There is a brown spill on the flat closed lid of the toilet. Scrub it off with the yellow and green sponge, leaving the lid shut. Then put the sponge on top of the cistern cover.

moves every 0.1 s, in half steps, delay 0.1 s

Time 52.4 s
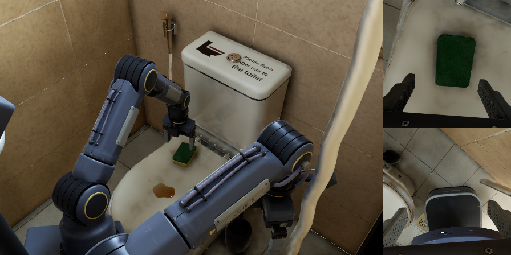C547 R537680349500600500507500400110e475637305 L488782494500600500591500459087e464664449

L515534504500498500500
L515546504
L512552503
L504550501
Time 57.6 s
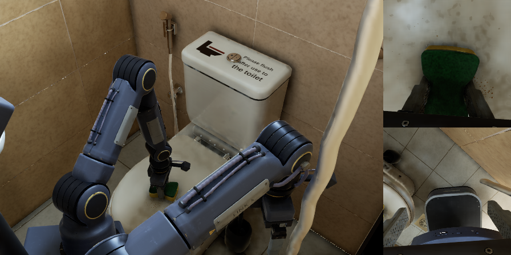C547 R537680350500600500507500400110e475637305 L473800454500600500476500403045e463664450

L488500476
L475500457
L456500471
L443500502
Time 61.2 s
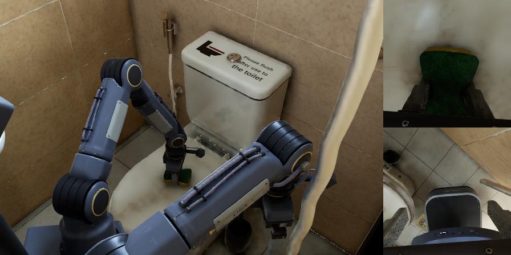C547 R537680350500600500507500400110e475637305 L487800467500600500476500403045e452671459

L517498440
L504500470
hold
hold
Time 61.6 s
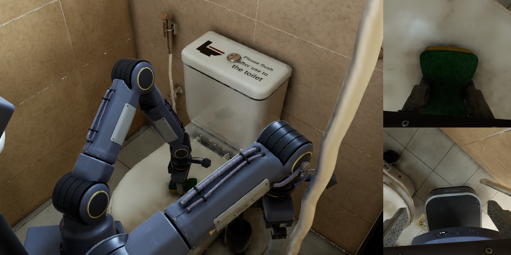C547 R537680350500600500507500400110e475637305 L490800458500600500476500403045e461669454

hold
hold
hold
hold
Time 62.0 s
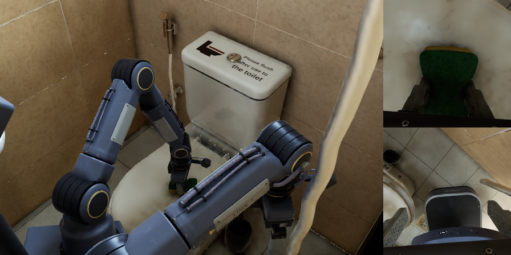C547 R537680350500600500507500400110e475637305 L490800458500600500476500403045e461669454

L501480498
L502456499
L505428504500496500500
L510408507501492498500
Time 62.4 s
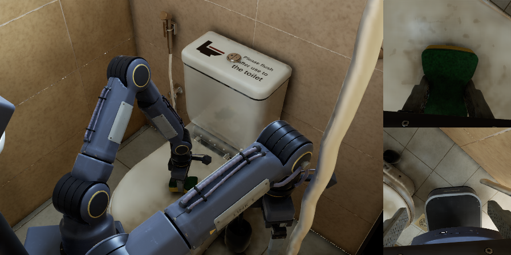C547 R537680350500600500507500400110e475637305 L490796458500600500476500403045e459666453

L516396509499486496500
L522392511497480495500
L525392514498476493500
L526390512500476494500
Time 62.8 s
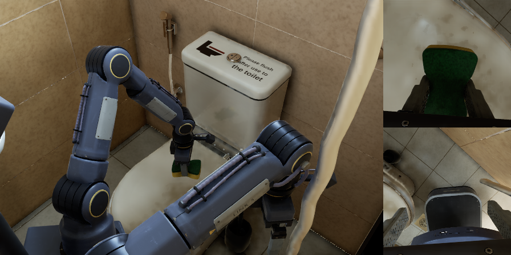C547 R537680350500600500507500400110e475637305 L494775460503600500486500401045e449653446

L526392512500476494500
L526394512500476494500
L525394514500474492500
L528390512500474492500
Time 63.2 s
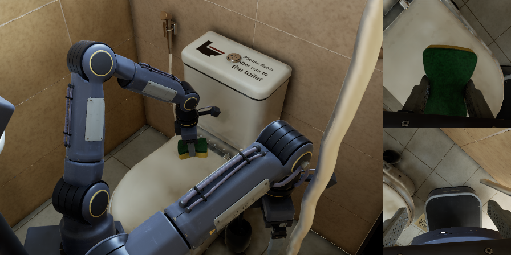C547 R537680350500600500507500400110e475637305 L500749463508600501507500400045e441643437

L526394512500476494500
L525392514502476494500
L525392514502476492500
L527394516502474492500
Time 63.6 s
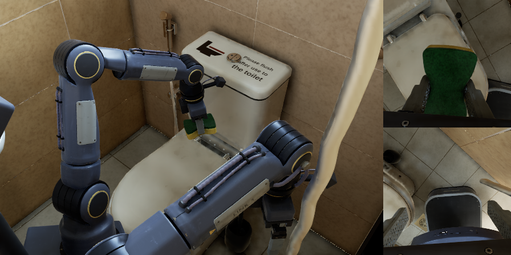C547 R537680350500600500507500400110e475637305 L506726466513599503525500403045e437637429

L533398522502474492500
L541400531505472491500
L550412542505470491500e519514522
L560424551505470489500
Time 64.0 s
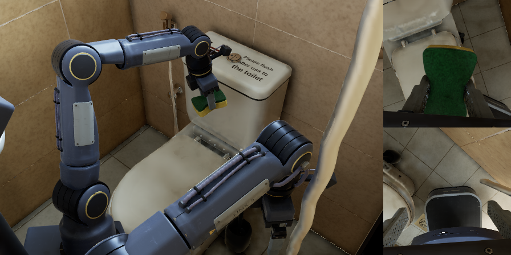C547 R537680350500600500507500400110e475637305 L512708471518598508541500409045e436636426

L569446564508470488500
L577462572510470488500
L578478577510472488500
L579490579512474487500
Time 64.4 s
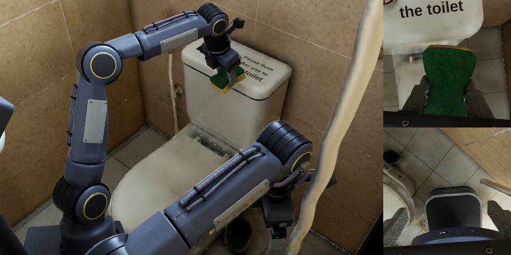C547 R537680350500600500507500400110e475637305 L527695484523596517560500420045e446642434

L576498576512478489500
L573506573511480491500
L559520561508486494500
L544532548506492495500
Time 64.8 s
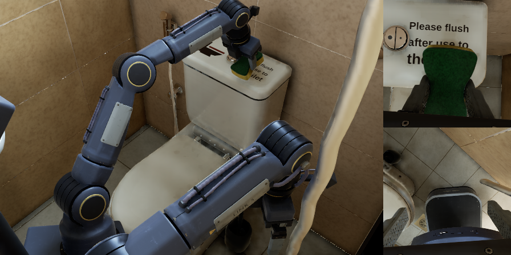C547 R537680350500600500507500400110e475637305 L545695502526592528574500433045e464655441

L531538538
L519536522
L511530512
L506524508
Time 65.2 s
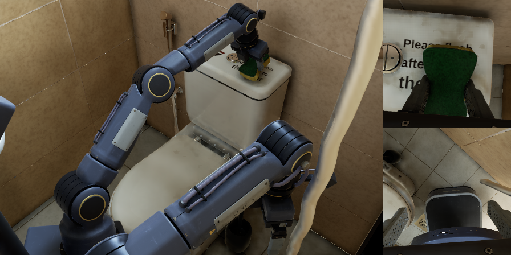C547 R537680350500600500507500400110e475637304 L551703509526592530576500435045e475666444

L505520506
L503518503
L501512502
hold
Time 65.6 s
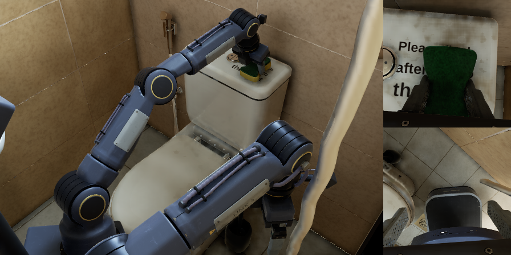C547 R537680350500600500507500400110e475637304 L552707510527591530576500435045e476668445

hold
hold
L499500498502500501537
hold
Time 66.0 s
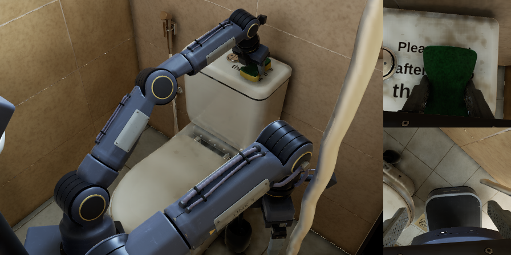C547 R537680350500600500507500400110e475637305 L552707511527591530576500435045e476669445

hold
hold
hold
hold
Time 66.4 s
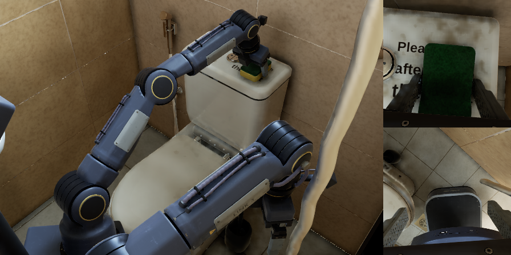C547 R537680350500600500507500400110e475637305 L552708510526591531576500435076e476669445

hold
hold
L495488494
L491474489
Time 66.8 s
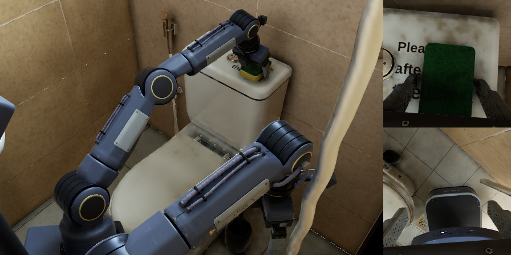C547 R537680350500600500507500400110e475637305 L552707510526591531576501435082e476669445

L483454480
L475436472
L467432463
L460444453
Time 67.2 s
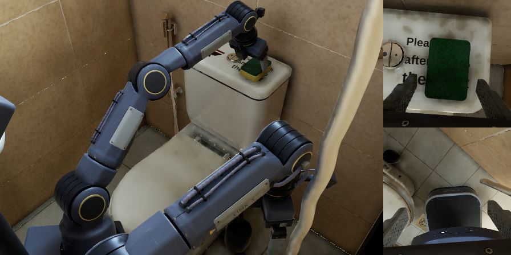C547 R537680350500600500507500400110e475637305 L548697506526591531576500435082e473663443

L461462455
L469474464e457466492
L483486479498500499500e476486497
L492494491
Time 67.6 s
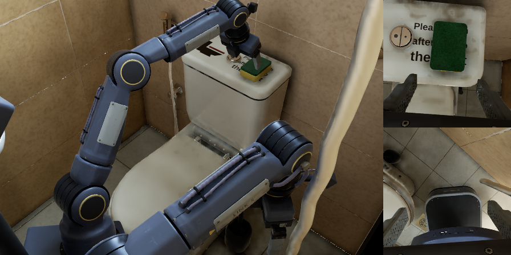C547 R537680350500600500507500400110e475637305 L542690498526591531576500435082e461651439

hold
hold
hold
hold
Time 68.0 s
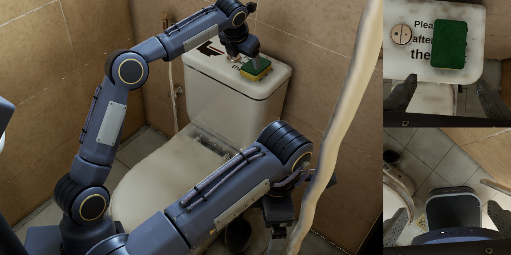C547 R537680350500600500507500400110e475637305 L541690498527591531576500435082e460651439

L497496495
hold
L497496497
hold
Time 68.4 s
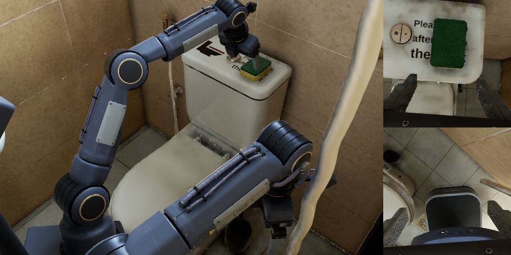C547 R537680350500600500507500400110e475637305 L541689497527591531576500435082e460650439

hold
hold
hold
hold
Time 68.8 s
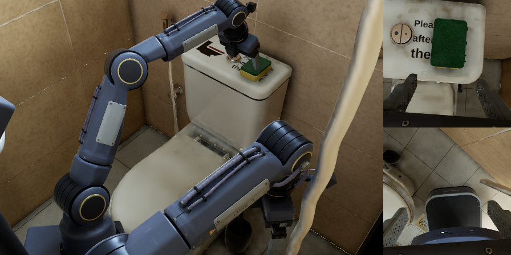C547 R537680350500600500507500400110e475637305 L541689497527591531576500435082e460650439

hold
hold
hold
hold
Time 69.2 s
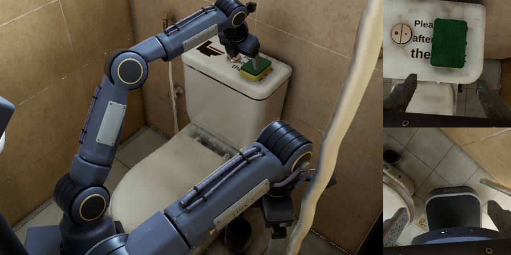C547 R537680350500600500507500400110e475637305 L541689497527591531576500435082e460650439

hold
hold
hold
hold
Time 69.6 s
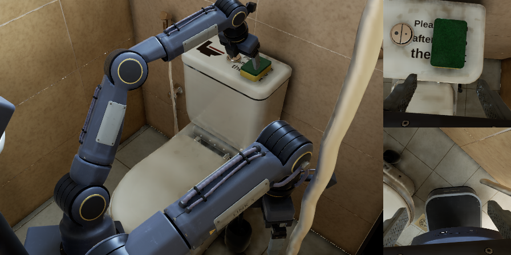C547 R537680350500600500507500400110e475637305 L541689497527591531576500435082e460650439

hold
hold
hold
hold
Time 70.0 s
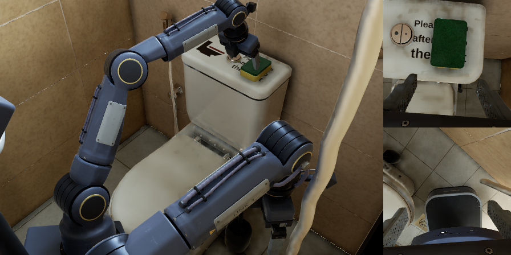C547 R537680350500600500507500400110e475637305 L541689497527591531576500435082e460650439

done
